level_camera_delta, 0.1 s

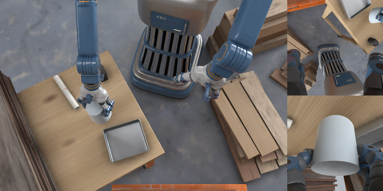R -193 1094 304, -1 89 -45, 95 -14 -29, 69, tips 0 -47 116, 15 45 117, -15 45 117. L 171 901 325, -29 96 -2, -94 -28 20, 115, tips 0 72 116, 15 -71 117, -15 -71 117. Camera 2056, -1 95 31, 100 1 0

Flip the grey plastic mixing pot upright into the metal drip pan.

R500479501494501483485t500507499i500494499m500494499 L479516496499494517500
